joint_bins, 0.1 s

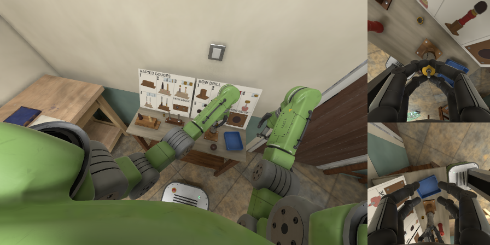R joints 17 -13 91 35 120 148 -68, 495 -320 233, -1 1 -100, -99 15 1, 36, tips 19 -25 147, 18 26 147, -18 26 147, -18 -26 147. L joints -32 19 48 38 49 -133 -151, 528 -84 165, 0 0 -100, 61 -79 0, 0, tips 19 8 146, 18 -8 145, -18 -9 146, -18 7 145. Torso joints 800. Base. Camera 102 15 812, 51 13 -85, 24 -97 0

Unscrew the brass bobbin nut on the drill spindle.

128 128 128 128 128 128 128 72 128 128 128 128 128 128 128 128 128 128 128 128 128 127 134 121 125 132 168 0 128 128 128 128 129 128 128 128 128 128 127 127 128 128 128 128
